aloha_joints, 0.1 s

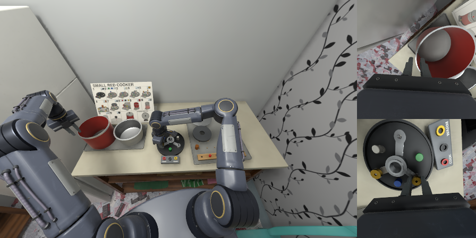R joints 12 67 59 97 -73 78 -168, 451 -15 855, -1 0 -100, -88 47 1, 23. L joints 10 45 -19 51 -6 78 12, 578 438 965, -1 0 -100, 55 -83 0, 18. Torso joints 492. Base. Head -14 47. Camera 51 -19 1505, 66 -17 -74, -25 -97 0
[0.178, 0.779, -0.324, 0.888, -0.100, 1.369, 0.204, 0.17, 0.215, 1.168, 1.026, 1.686, -1.278, 1.359, -2.938, 0.21, 0.492, 0.000, 0.000, 0.000, -0.251, 0.825]

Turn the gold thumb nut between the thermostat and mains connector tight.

[0.178, 0.779, -0.324, 0.888, -0.100, 1.369, 0.204, 0.17, 0.212, 1.164, 1.021, 1.683, -1.272, 1.356, -2.900, 0.18, 0.492, 0.000, 0.000, 0.000, -0.251, 0.825]
